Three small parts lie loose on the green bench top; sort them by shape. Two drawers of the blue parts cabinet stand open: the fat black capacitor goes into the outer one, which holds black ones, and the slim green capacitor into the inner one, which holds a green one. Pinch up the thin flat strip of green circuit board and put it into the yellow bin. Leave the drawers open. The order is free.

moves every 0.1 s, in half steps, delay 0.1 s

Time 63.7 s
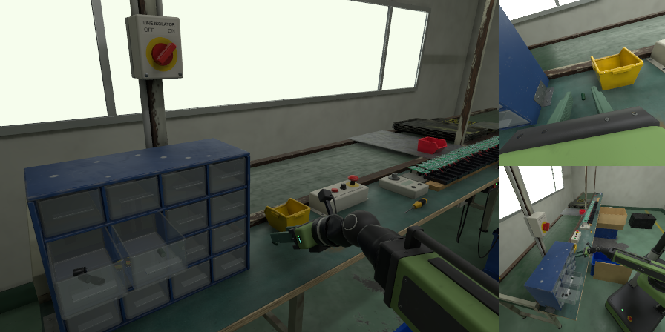C519 R521615435448548571581500559043e562582364

R481528521490502493500
R479534525488502491496
R483532523486502491500
R487530517488502491500
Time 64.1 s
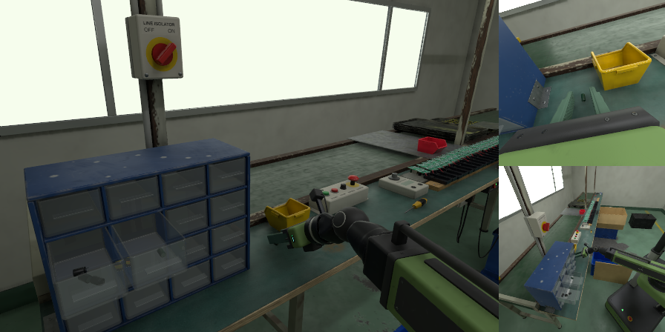C519 R518619438451554568581500558036e559582368

R493520510
R496512506494500496500
R498506504
hold
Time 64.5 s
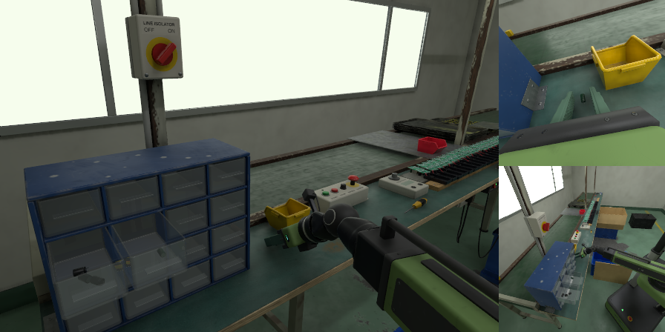C519 R517622440453559566582501558036e556582372

hold
R500500500500500498464
hold
hold
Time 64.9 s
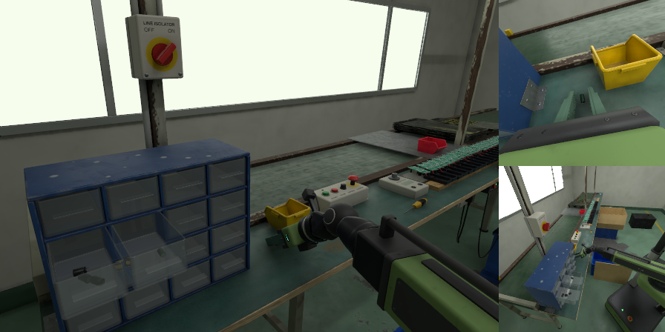C519 R517622441453559565582500558021e555582373

R498500498500500500500
hold
hold
R500500500
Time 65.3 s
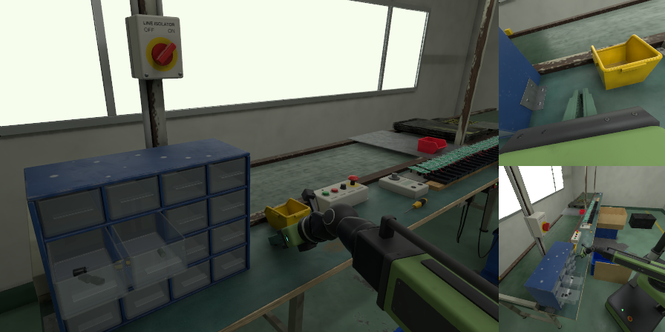C519 R517622440453559566582500558008e555582372

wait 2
R500498500
R500492500e500492500
R500484500e500484500
R500472500e500472502
R500462500e500462502
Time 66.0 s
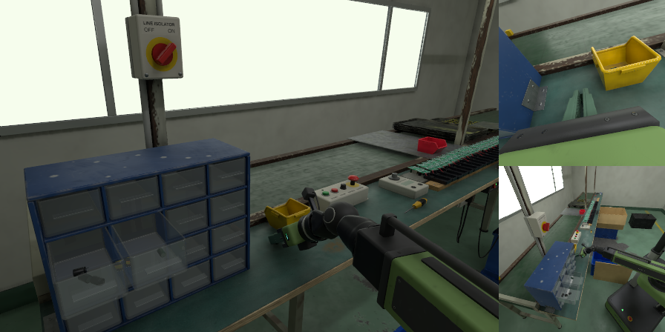C519 R517621440453559566582500558008e555581372

R500450500e500452500
R500440500e502444500
R500432500e502440498
R500426500e504440496
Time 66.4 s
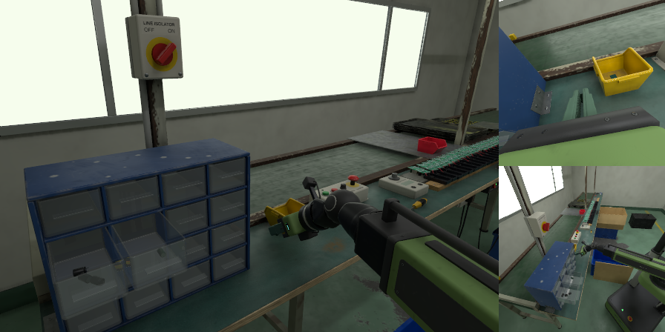C519 R517613440453559566582500558008e555574372

R500428500e504440496
R500428500e502440498
R500432502e500440500
R500434500e500440500
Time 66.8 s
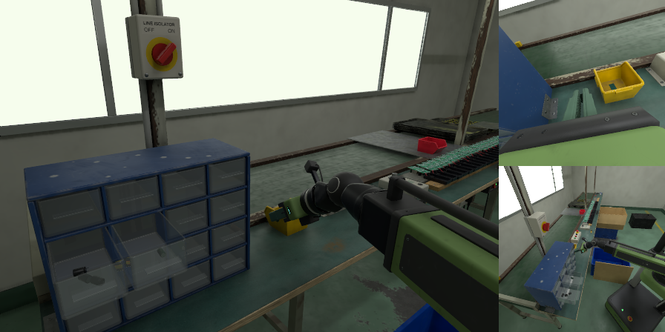C519 R517602440453558566582500558008e556564372

R498432500e500440500
R498432500e500440498
R498432500e500440500
R500432500e502440500
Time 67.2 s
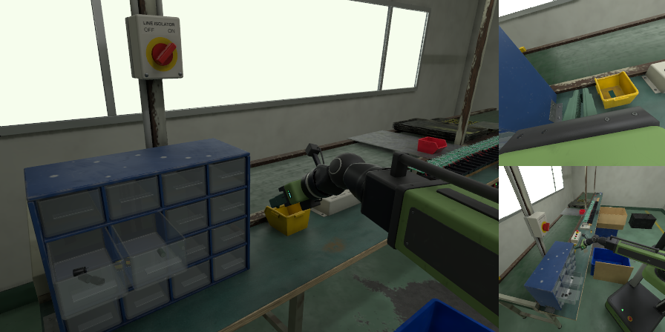C519 R517592440453558566582500558008e556554372

R500432500e502440500
R500436500e500440500
R500436500e500440500
R500436500e500440500
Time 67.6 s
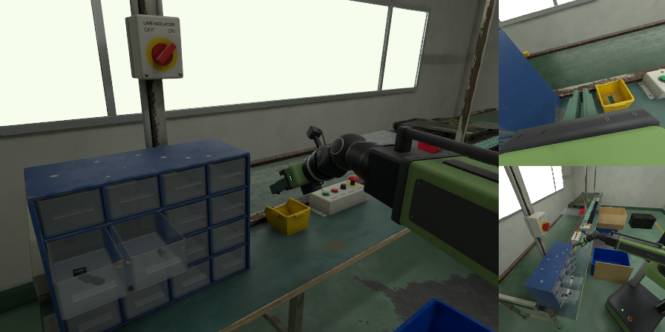C519 R517582440453558566582500558008e556544372

R500432500e502440498
R500432500e502440500
R500432500e502440500
R500432500e502440500
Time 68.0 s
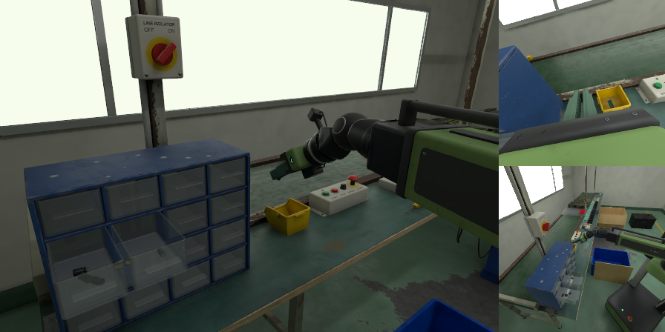C519 R517572440453558566582500558008e556534372

R500432500e500440500
R500434500e500440500
R500434500e500440500
R498434500e500440500
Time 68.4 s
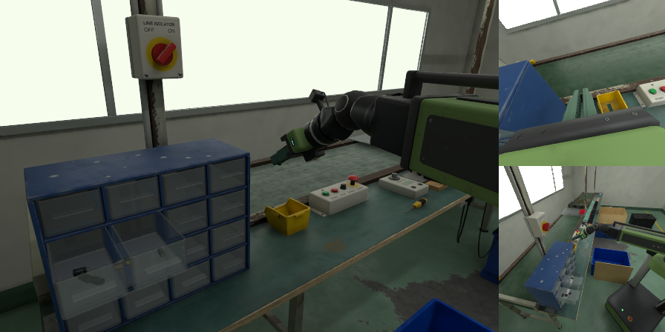C519 R517562440453558566582500558008e556524372

R498434500e500440500
R498434500e500440500
R500440500e500440502
R500448500e498442504
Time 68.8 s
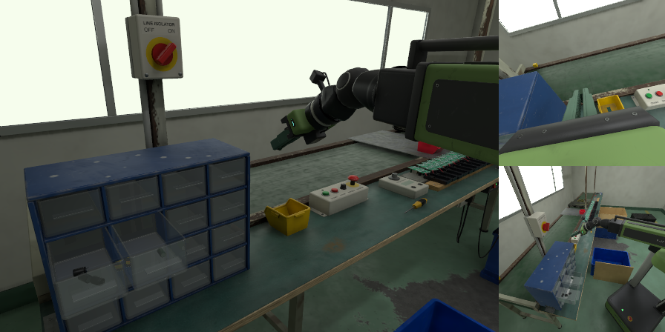C519 R517552440453558566582500558008e556514372

R500460500e498454504
R500472500e498470504
hold
hold
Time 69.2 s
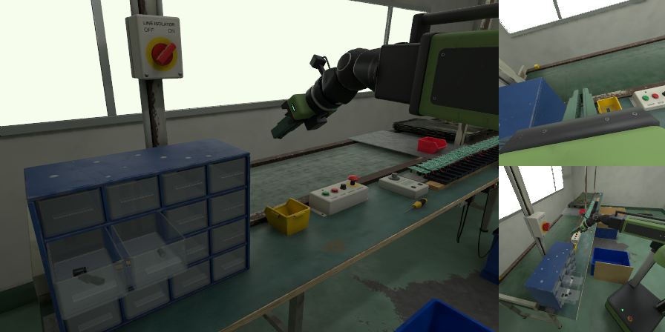C519 R517546440453559566582500558008e555506372

hold
hold
R493508484496496496500
R484518465492494494500
R475530439487488489500
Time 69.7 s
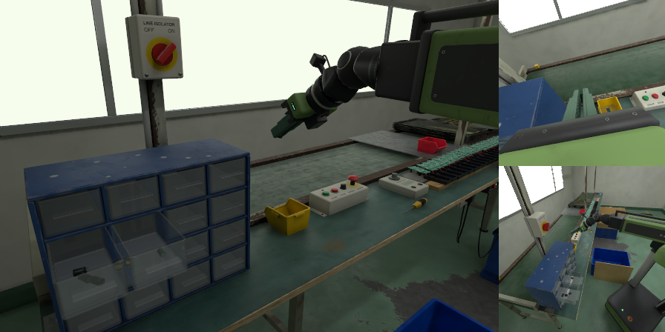C519 R517546439453560565581500558008e555506372

R470540419483486485500
R469550399477484481500
R470556385475482479500
R470556373473480477500
